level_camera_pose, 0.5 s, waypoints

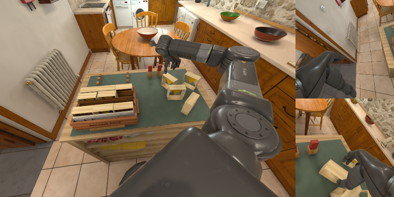R 147 421 599, 1 100 0, 74 -1 67, 56, tips 15 11 125, 24 82 125, 6 82 126, -10 40 66, -21 39 59. L -624 72 29, 0 100 0, 61 0 -79, 96, tips 15 12 123, 21 -106 124, 4 -106 125, -13 -107 122, -28 -104 102. Base. Head -38 50. Camera 604, 0 77 64, 100 0 0
R537605400501600500574499567056t500500500i500500500m500500500r500500500l500500500 L344518257500600500561500421096t500500500i500500500m500500500r500500500l500500500 B500500500 E500500

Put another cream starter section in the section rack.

R541613402501600501577499564056r500499500 L344518257501600500561500421096 E499500
